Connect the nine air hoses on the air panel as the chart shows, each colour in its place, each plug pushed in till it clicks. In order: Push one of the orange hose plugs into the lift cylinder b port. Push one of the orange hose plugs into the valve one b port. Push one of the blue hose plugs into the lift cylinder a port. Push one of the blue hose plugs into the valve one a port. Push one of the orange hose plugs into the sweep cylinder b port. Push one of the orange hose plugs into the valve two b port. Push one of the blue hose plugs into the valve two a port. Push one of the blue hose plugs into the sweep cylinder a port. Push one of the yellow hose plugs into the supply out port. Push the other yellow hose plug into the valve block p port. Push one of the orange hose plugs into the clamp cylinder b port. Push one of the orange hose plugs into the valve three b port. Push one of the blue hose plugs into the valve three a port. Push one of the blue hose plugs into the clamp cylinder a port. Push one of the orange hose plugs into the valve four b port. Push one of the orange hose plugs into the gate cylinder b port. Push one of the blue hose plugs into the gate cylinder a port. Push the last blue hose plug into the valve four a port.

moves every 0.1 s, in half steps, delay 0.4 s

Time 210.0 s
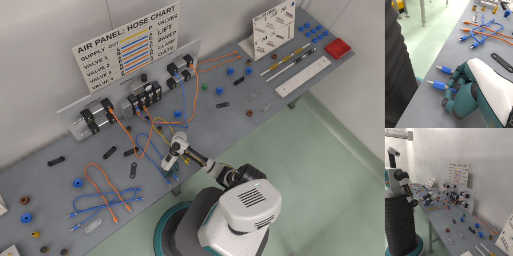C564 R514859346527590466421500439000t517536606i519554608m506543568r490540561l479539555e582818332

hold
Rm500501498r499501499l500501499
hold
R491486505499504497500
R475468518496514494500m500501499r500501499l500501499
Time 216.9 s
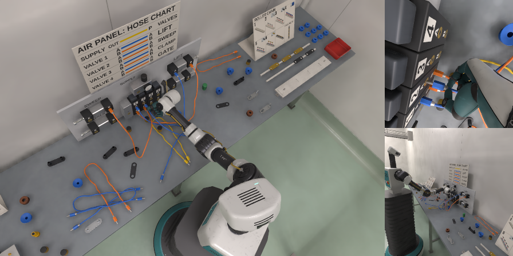C564 R474838432413546482539587531000t517536606i519553608m507545562r490543556l478542551e552794363

Rt501507497i501493496
R501492498
R501486498t501508496i501492495
R500486500t501510495i502490494
R497490503t501511494i502489493
R494494504t502512493i503488492
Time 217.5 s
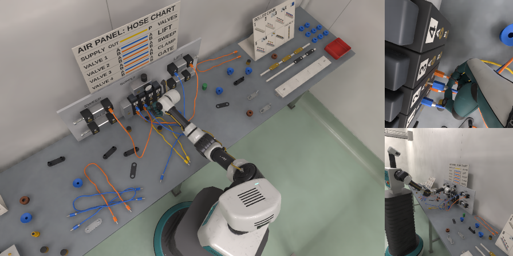C564 R474838432413546483539587531000t517537606i519553608m507545562r490543556l478542551e551794363

R492494508t502513492i502487491
R492494508t502514492i502486491
R492494509
R492494509
R489494511
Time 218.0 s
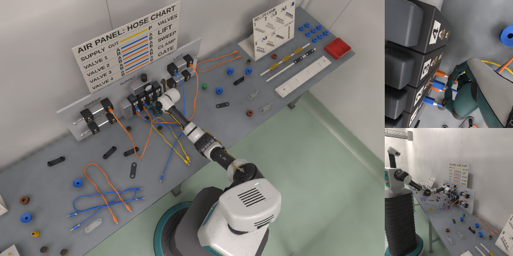C564 R473837433413546483539587531000t517537606i519553608m507545562r490543556l478542551e550792364

hold
hold
R497494501
R501494498
R504494495
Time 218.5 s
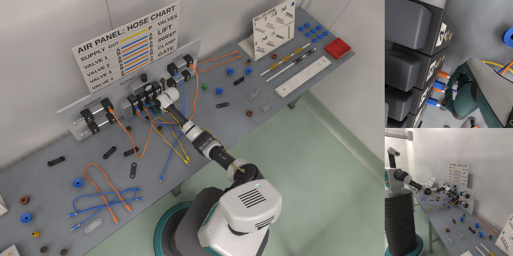C564 R472837435413546483539587531000t517537606i519553608m507545562r490543556l478542551e547789365

R505494493
R505494493
Rt502512493i503488492
Rt501508496i502492495
Rt501509495i502491494
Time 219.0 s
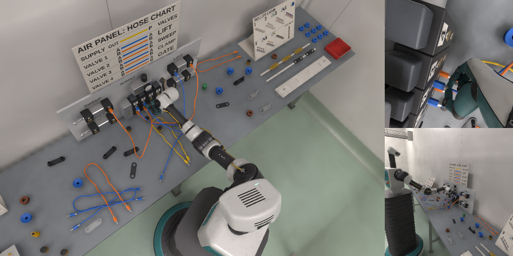C564 R472837434413546483539587531000t517537606i519553608m507545562r490543556l478542551e549791365

Rt502511494i502489493
Rt502512493i501488492
Rt502513492i502487491
Rt502514492i503486491
hold
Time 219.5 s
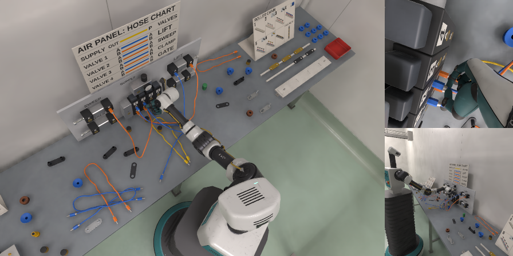C564 R472837434413546483539587531000t518537606i521553609m507545562r490543556l478542551e549791365

Rt502510494i502491493m500500502r500499502l500499501
Rt501500499i500502497m500499503r500496504l501499503
Rt500493501i498511499m500499510r500498508l501497506
Rt500491502i498512499m500500508r500499505l501499505
Rt499490502i498511500m500499504r500500503l500499503
R502498496t500496500i500504501m500500502r500500502l500500502
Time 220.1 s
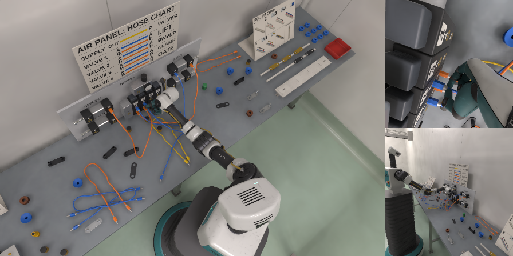C564 R472836434413546483539587531000t517537606i519553608m507545563r490542557l478541551e549791365

Ri500500501m500499503r500500502
R502496496t500501499r500500502l500500502
R514488497r500500502l500500502
R531482498
R552478490502498501500
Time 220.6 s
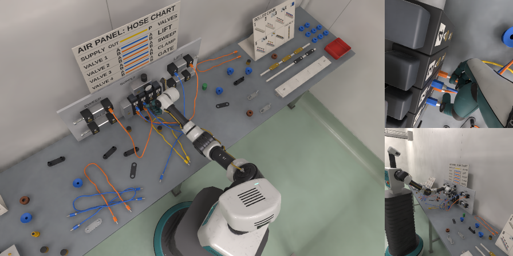C564 R472836434413546483539587531012t517528607i518566608m507544572r490540564l479539557e549791365

R561476478504494500500
R561478463514480502500
R550482454523466501500
R544488443530454502500
R542490437532450501500
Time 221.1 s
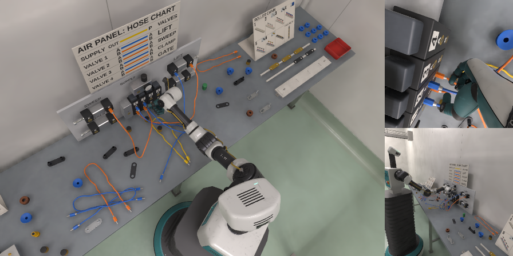C564 R479834433413546483539586532011t517528607i518565608m507543574r490540566l478539559e559796365

R541492428532450501500
R541494424532450501500
R541498420532450501500
R542502418532448501500
R541506420532450501500
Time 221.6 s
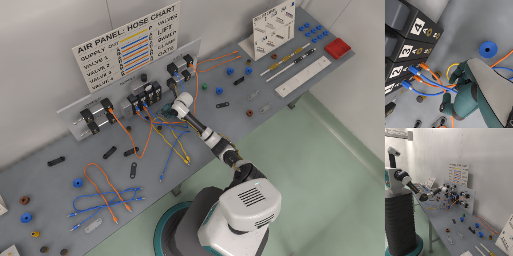C564 R491831421421551467525577559011t517528607i518565608m507543574r490540566l478539559e580803361

R539510419530450500500
R538514421530452500500
R535514423528454501500
R532514431525458502500
R527512442519466502500
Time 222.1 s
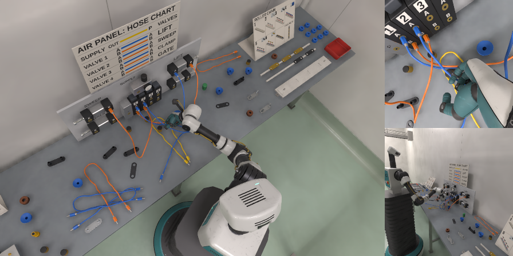C564 R502833402437562453495557582011t517528607i518565608m507543574r490540566l478539559e601805356

R516506463513478501500
R505502483
hold
hold
R498498499
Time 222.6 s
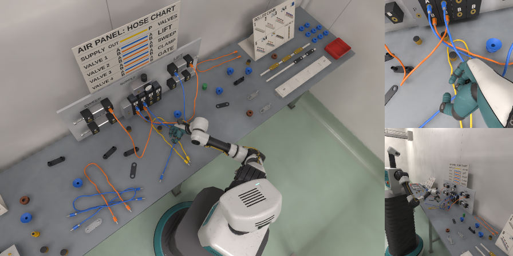C564 R511837385454572448465538585011t517528607i518565608m507543574r490540566l478539559e613804351

B500499503
B498497514
B496494532
B494490549
B492487561
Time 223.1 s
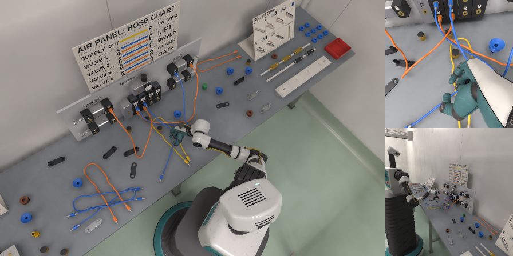C564 R511837384455573448463538585011t517528607i518565608m507543574r490540566l478539559e614803351

B491485567
B492485568
B493486564
B494489553
B495492539
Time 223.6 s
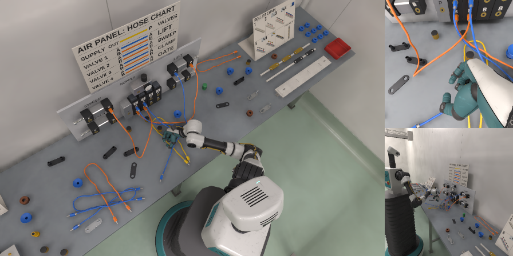C564 R497837377465573441449538577011t517528607i518565608m507543574r490540566l478539559e604803362

B497496521
hold
hold
hold
hold
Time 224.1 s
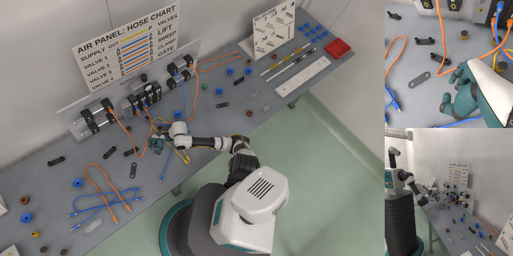C564 R485837368475573436437538568011t517528607i518565608m507543574r490540566l478539559e593804370

R501498499501498501500
R508500488506490503500
R517502475513480507500
R527510462520468511500
R535518456525460515500
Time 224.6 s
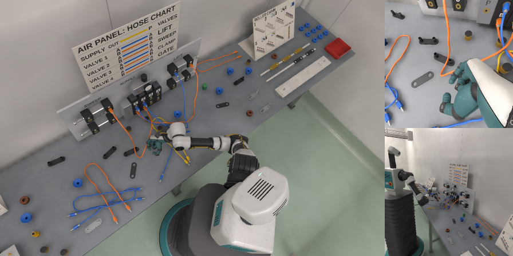C564 R485837368475573436437538568011t517528607i518565608m507543574r490540566l478539559e593803371

R543528450526454516500
R548538451528452517500
R545542454528454517500
R541540462526460516500
R531534469523466513500
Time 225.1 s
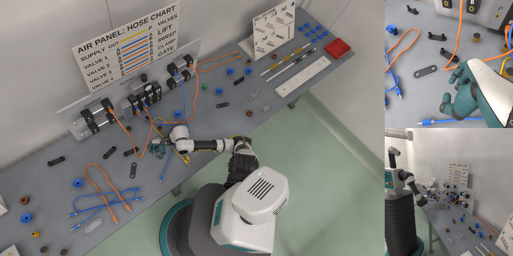C564 R492841360484581443418521553011t517528607i518565608m507543574r490540566l478539559e601804367

R523526478517474511500
R511516488510486507500
hold
R499500499
hold
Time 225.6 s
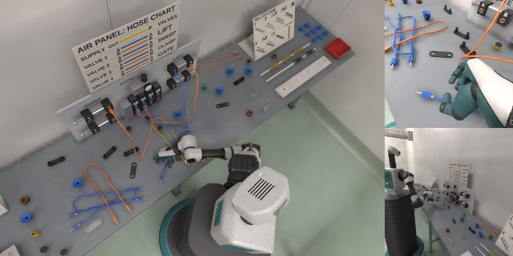C564 R501850353489589455404503529011t517528607i518565608m507543574r490540566l478539559e610805358

hold
hold
R497498497
R494500497
hold
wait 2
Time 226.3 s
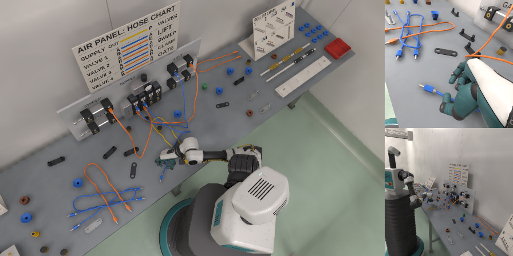C564 R502851352489590457403500525011t517528607i518565608m507543574r490540566l478539559e611805358

R495510487i500499500
R493524478t500503499i500496499m500500499r500500499l501500499
R492534468t500501500i500499500m499500500r499500500l501500500
R490534469t501504498i501496498m500500499r500500499l500500499
R492536476t500501500i500501500m500500501r500500501l500500501
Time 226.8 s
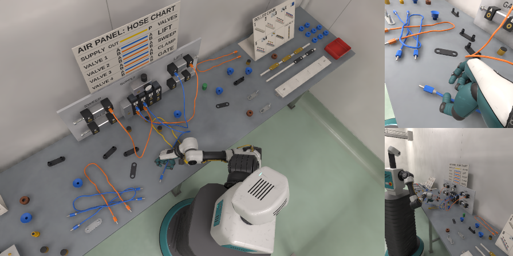C564 R502852352489590457403500525011t517528607i518565608m507543574r490540566l478539559e610806356

R495534487
R497528494
R499520499t500499500
R499510499t500499500
hold
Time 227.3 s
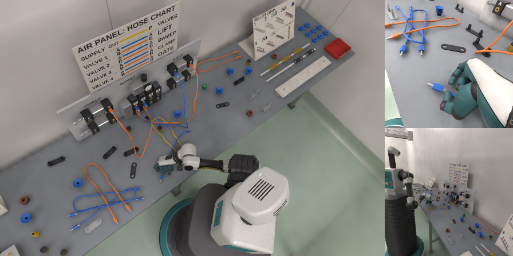C564 R500861346489590457403500525007t518531606i518563607m506543574r490540566l479539560e607813343

hold
Rt500504501i500496501
hold
Ri501495500
Rt500503500i501495500
Ri501495500
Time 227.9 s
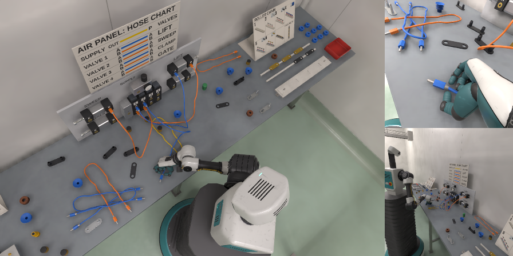C564 R500863346489590457403500525007t518531606i518563608m506543575r490540567l479539560e607814341

Rt499497500i500495500
R497500497t499497500i499499500
Rt500504497i501495497m500500498r500500498l500500499
Rt501511495i502491494m500500497r500500497l501500497
Rt501514493i502488492m500500497
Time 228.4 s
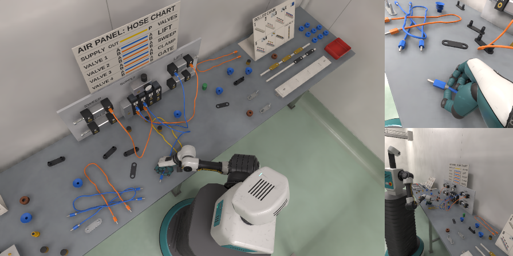C564 R500863346489590457403500525000t518534606i519555608m506543575r490540567l479539560e607814341

Rt501509496i502492496m500500497r500500497
Rt500505498i500495498m500500497r500500497l501500497
Rm500500497
Rm500500497r500500497
Rm500500497r500500497l500500498
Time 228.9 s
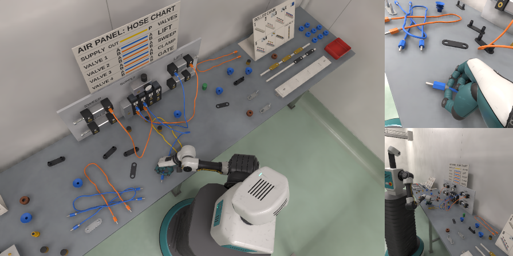C564 R500863346489590457403500525000t518536605i522554607m507543571r490540563l479539557e607814341

hold
Rm500500497r500501497l500500498
hold
hold
R499492499m500501498r499501499l500501499
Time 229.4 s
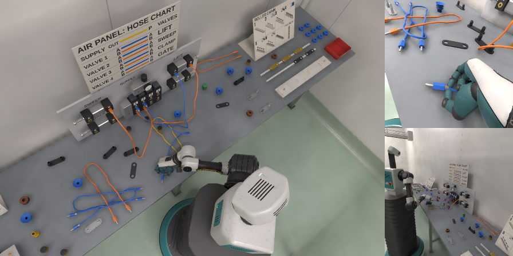C564 R500863346489590457403500525000t517536605i519554607m507543566r490540558l479539553e607814341

R499482499
R499470499
R499460499t501506498i501494497m500501499r500501499l500501499
R499454499
R497450497
R497464497
hold
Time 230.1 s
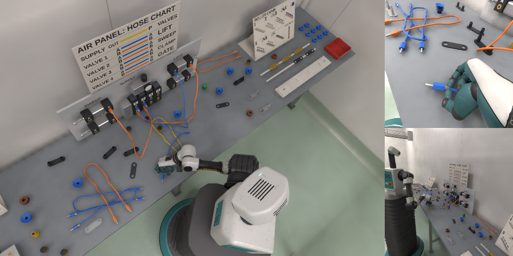C564 R501860346489590457403500525000t517536606i519554607m507544563r490541557l479540552e608813343

hold
hold
R490472496489504498500
R483444492476508494500
R477412487466512487500
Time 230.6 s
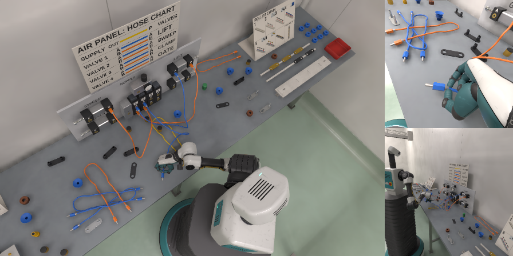C564 R500852346489590457403500525000t517536606i519554608m507545563r490542556l478541551e608812346

R475398483460514482500
R478382477458516472500r500501499l500501500
R476372475458520466500t501508496i501493496
R464368486466526463500t502509495i502491495
R446376502476532467500t501510495i502490495
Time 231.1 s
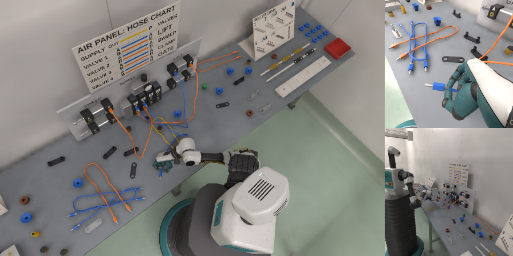C564 R497838343491581441406512531000t517536606i519554608m507545563r490542556l478541551e605808358

R423396521482542478500t501511494i502489494
R404418531487552491500t501513493i501488492
R397444532487558496500t502514493i502487492
R401464528486558498500
R407480523483558495500
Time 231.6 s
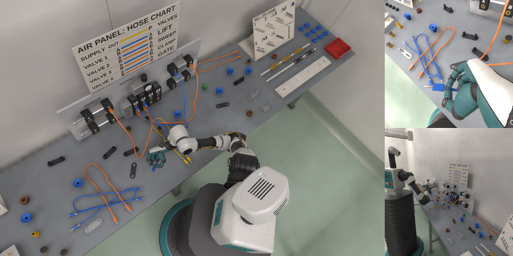C564 R488809342493565424422543544000t517536606i520553608m507545563r490543556l478542551e584803373

R412490522481558491500t502514492
R416498520480558487500
R419504520478556485500
R422508520480556484500
R424510523481556482500
